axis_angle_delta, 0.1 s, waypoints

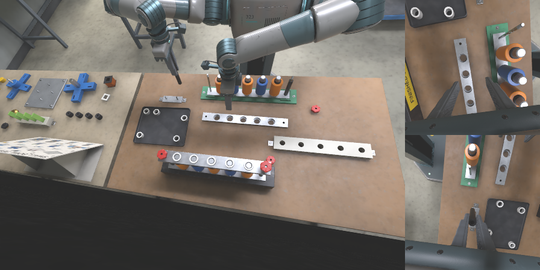R 426 -357 210, 1 0 -100, 100 1 1, 17. L 512 -108 135, -1 -1 -100, -100 0 1, 68. Base. Camera 964 -33 844, -36 -21 -91, -17 97 -16

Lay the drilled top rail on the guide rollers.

right position: -2.7 11.5 4.6; rotation: 0.41 0.91 -0.10 1.1; gripper: 0.0
left position: 2.7 6.2 -8.6; rotation: -0.63 -0.44 0.64 0.8
base: 0.0 0.0 0.0
